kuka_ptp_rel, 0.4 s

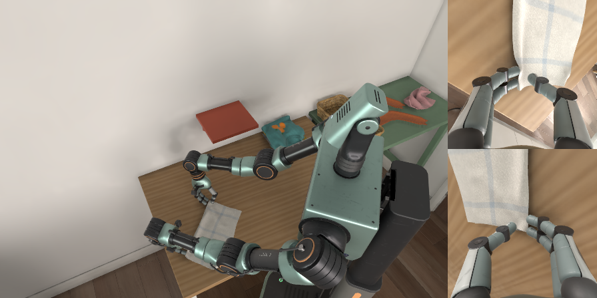R joints 41 -7 43 3 -100 3, 547 -137 32, -28 12 -95, 96 7 -28, 16, tips 0 -18 146, 12 14 147, -12 14 147. L joints 39 -7 44 9 -101 8, 534 117 33, -32 -22 -92, -94 -1 33, 13, tips 0 17 145, 12 -12 147, -12 -14 146. Torso joints 771. Base. Camera 149 617 1297, 26 -63 -74, -94 -35 -3

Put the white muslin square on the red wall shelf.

R: PTP_REL {A1 0.60, A2 0.07, A3 -0.26, A4 0.24, A5 0.01, A6 -0.04}
R: GRIP(41.8)
R: SET_thumb({thumb_x 0.0, thumb_y -1.5, thumb_z -0.1})
R: SET_index({index_x 0.0, index_y 4.1, index_z -0.3})
R: SET_middle({middle_x 0.0, middle_y 3.0, middle_z -0.3})
L: PTP_REL {A1 0.39, A2 -0.05, A3 -0.01, A4 -0.20, A5 0.00, A6 0.06}
L: GRIP(42.6)
L: SET_thumb({thumb_x 0.0, thumb_y 1.9, thumb_z -0.3})
L: SET_index({index_x 0.0, index_y -3.2, index_z -0.2})
L: SET_middle({middle_x 0.0, middle_y -2.3, middle_z -0.2})
